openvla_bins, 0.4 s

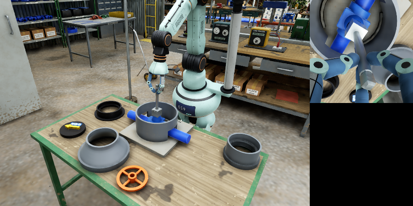R 11 -63 1075, -8 92 37, -55 27 -79, 10, tips 0 -11 146, 13 9 146, -10 7 145. Base. Camera 732, 1 -87 -49

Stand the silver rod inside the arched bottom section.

128 113 120 128 128 128 47 128 112 131 145 138 134 113 136 132 128 128 128
